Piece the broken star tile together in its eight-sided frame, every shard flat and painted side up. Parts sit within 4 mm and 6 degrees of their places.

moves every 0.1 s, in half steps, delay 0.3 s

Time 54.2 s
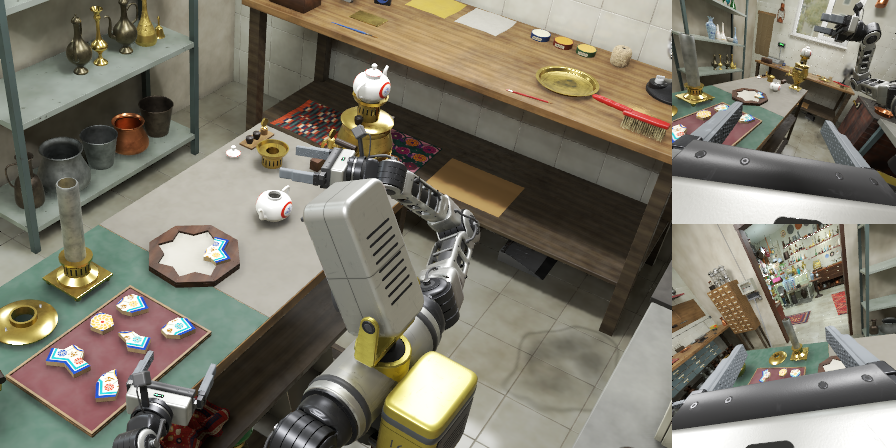C537 R501752629404507525526514596110e602797639 L459799527521507598598498479110e484847438

hold
R500494500 L500494500
R500480500e498482500 L500480500e498482500
R500464500e500464500 L500464500e500464500
R500452500e496454501 L500452500e498454500
R500450500e491456503 L500452500e496454499
R500454500e496458501 L500454500e496456499
R500460500e502460500 L500460500e500460500
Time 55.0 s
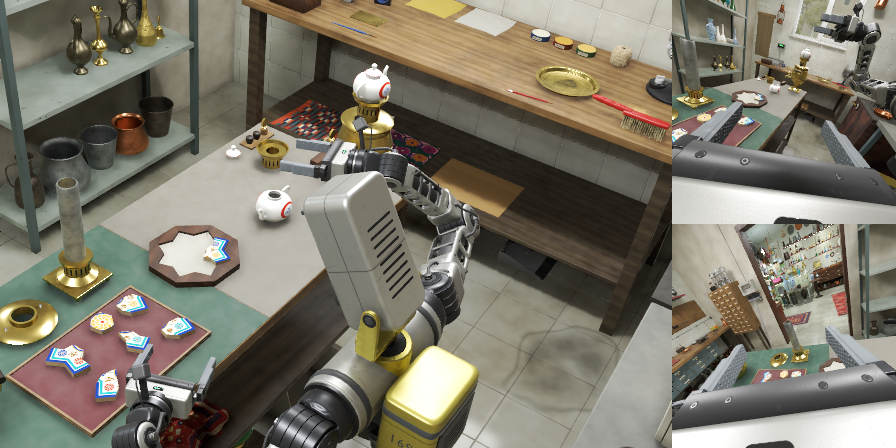C537 R501746629404507525526514596110e601793639 L459794527521507598598498479110e483843438

R500472500e513462496 L500472500e510466502
Re515478496 Le512482502
hold
hold
L500498500
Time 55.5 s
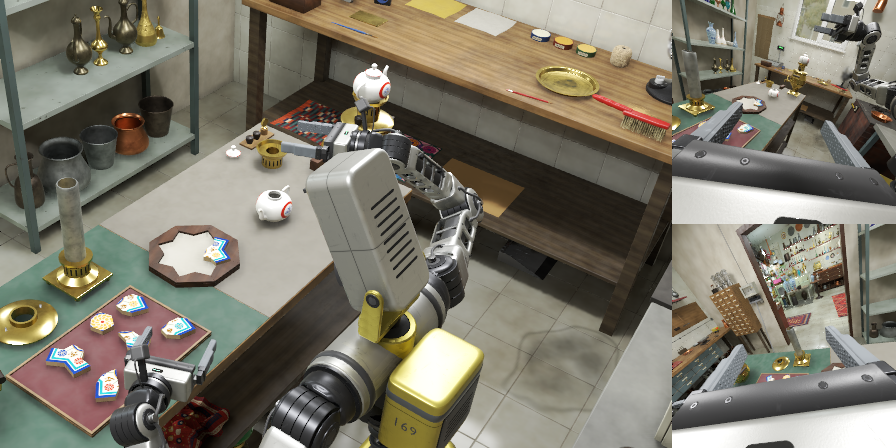C537 R501736629404507525526514595110e601782639 L459783527521507598598498479110e483832438

hold
B500500498
B500500491
B500500477
R502500500 B500500463
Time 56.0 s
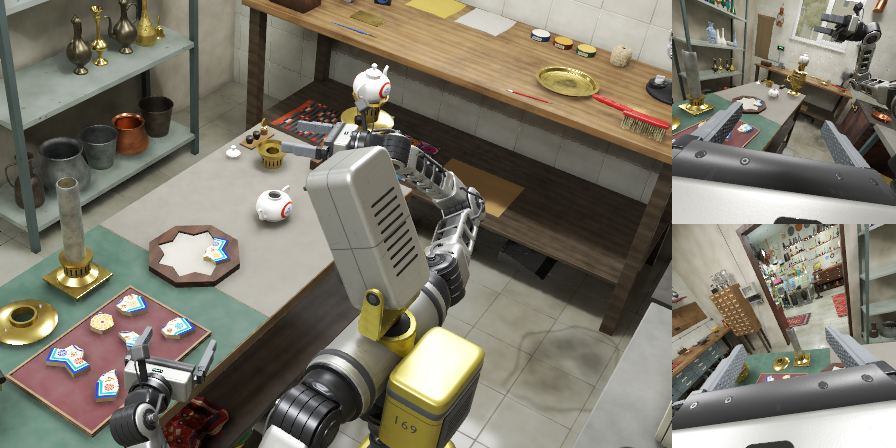C537 R501736629404507525526514595110e602781639 L459784527521507598598498479110e484831438

L502500502 B500500450
R502500500 B500500440
R502500500 B500500431
L500498502 B500500427
R502500500 B500500425
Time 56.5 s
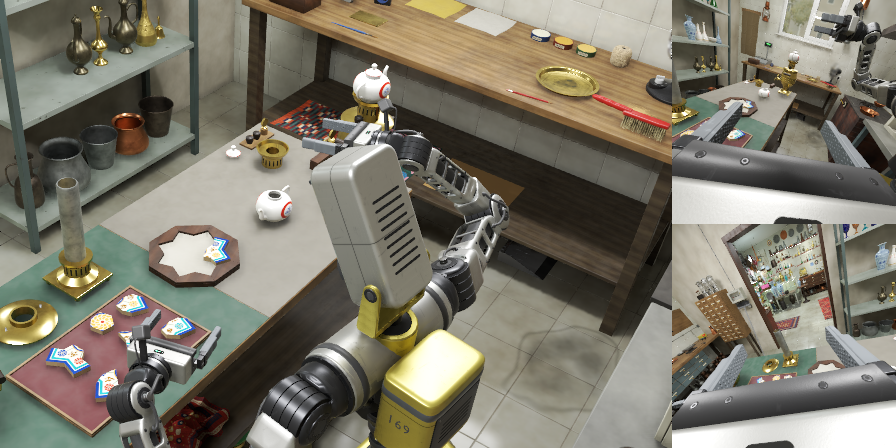C537 R516736635407507537538514591110e614781633 L461784539533507594594498467110e477831446

L500500500 B500500427
B500500432
B500500439
B500500448
B500500460
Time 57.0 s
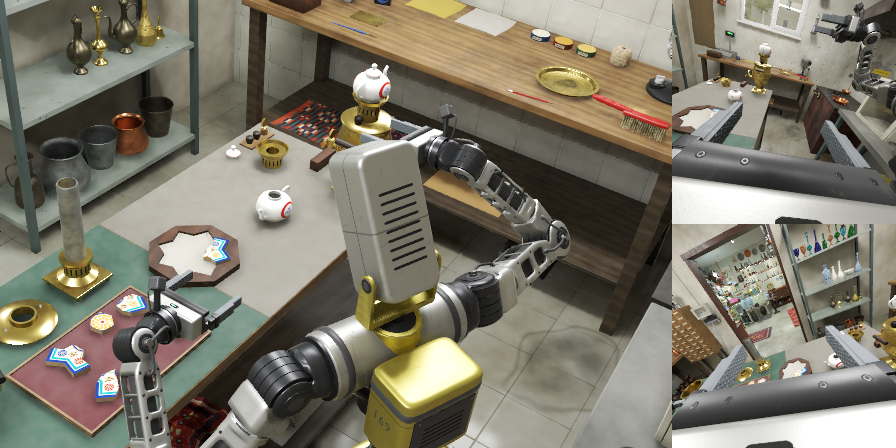C537 R550736642421507561561514578110e644781614 L471784565557507582582498443110e461831470

R498500502 B500500475
L498500498 B501500489
R496500499 L496500497 B508500498
B521500501
B537500501
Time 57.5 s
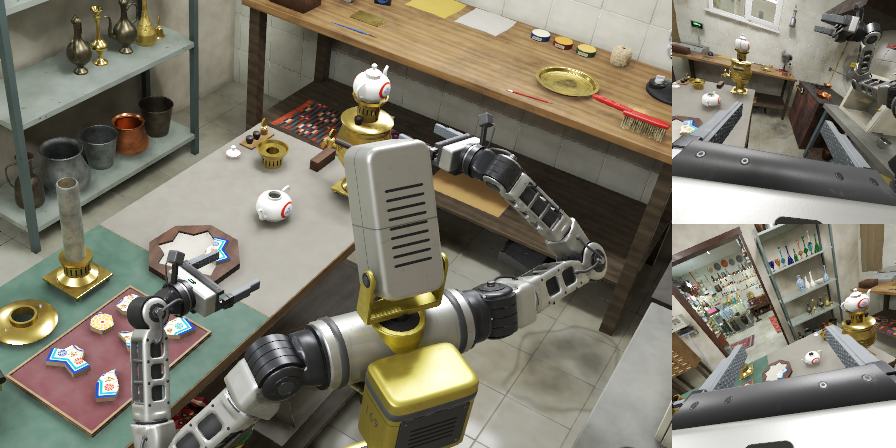C537 R570736642431507572572514568110e660781597 L480784577569507572573498431110e455831488

B549500500
B555500500
B553500500
R500498500 B545500500
B532500500
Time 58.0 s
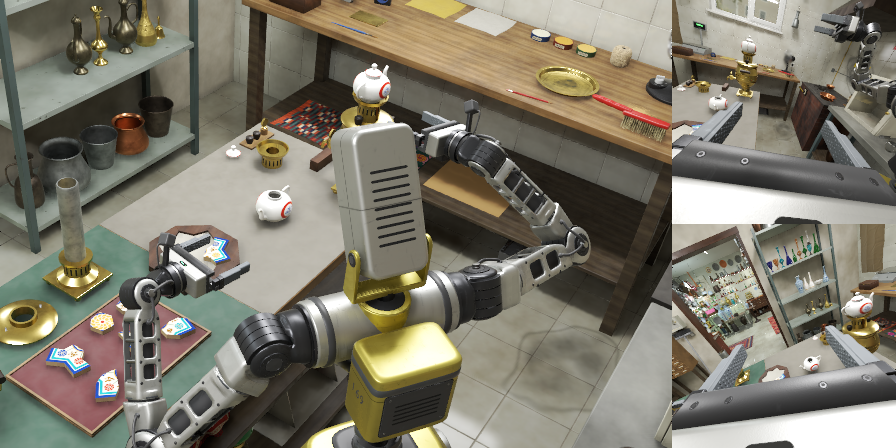C537 R562736657431507572572514568110e654781610 L473784592569507572573498431110e449831500

B516500500
B504500503
B498500509
B498500518
B499500526
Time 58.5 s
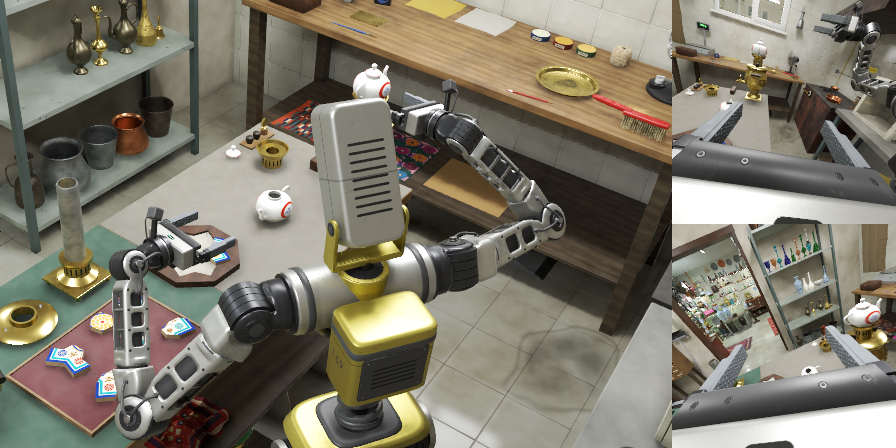C537 R555736675431507572572514568110e645781630 L465784609569507572573498431110e441831520

B501500534
R498500500 B501500542
B501500550
R498500500 L498500498 B500500556
B500500562
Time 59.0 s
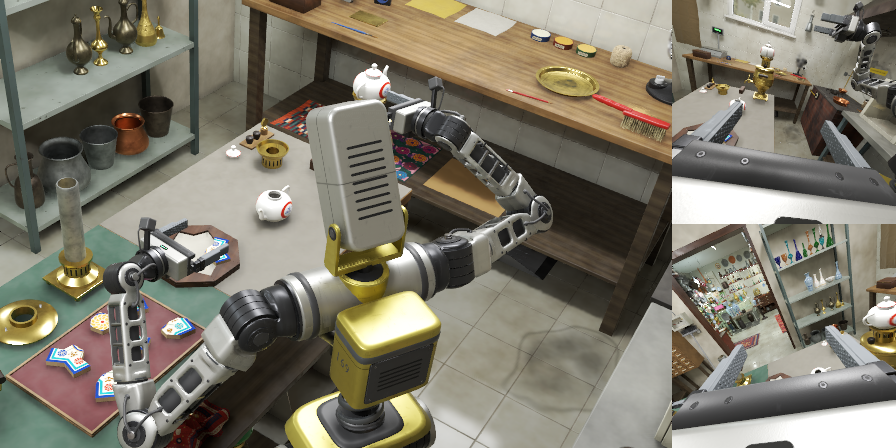C537 R544736674425507565566514574110e639781637 L461784601562507578579498438110e443831512

B500500567
B500500572
R498500500 B500500576
B500500580
B500500582
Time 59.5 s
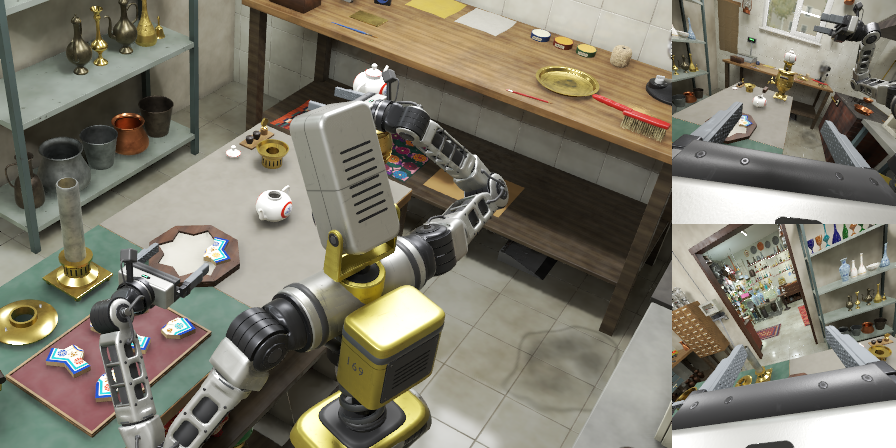C537 R515736671412507547547514587110e617781655 L450784580542507590591498458110e453831491

B500500583
B500500583
B500500583
B500500582
B500500580
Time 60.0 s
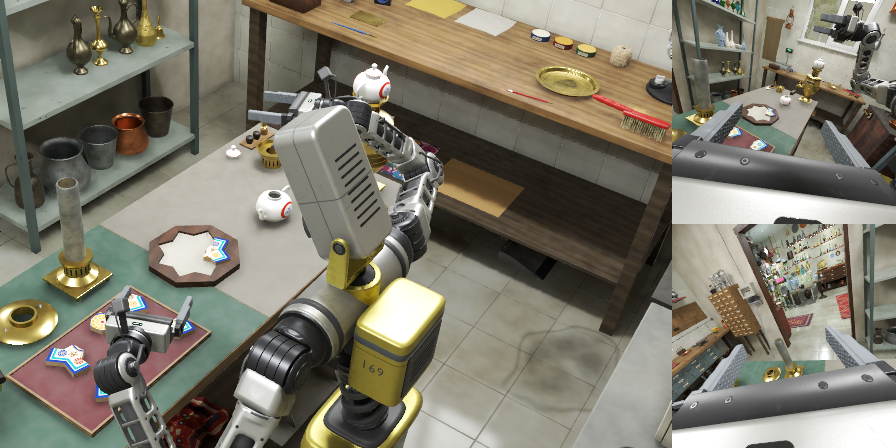C537 R479736656402507518519514597110e581781672 L444784551513507599599498487110e474831467

B500500577
B500500573
B500500568
B500500563
B500500557
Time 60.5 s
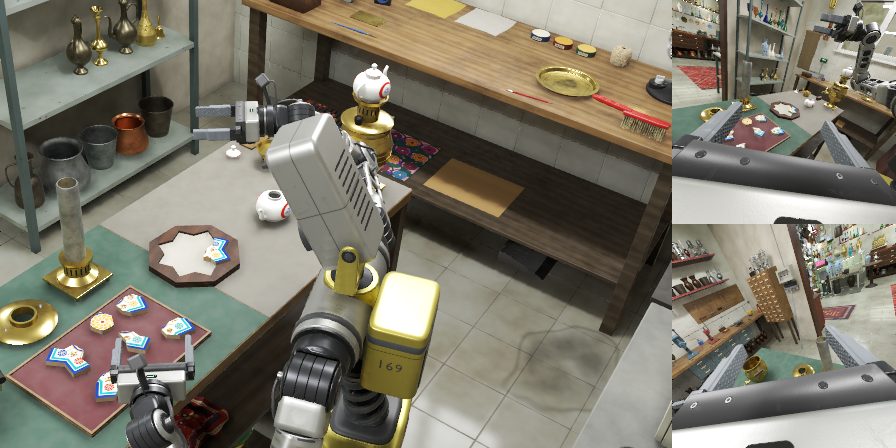C537 R449736632401507488489514598110e542781678 L448784521484507598599498517110e501831449

B500500551
R502500502 B500500544
L500500502 B500500536
B500500528
B500500520
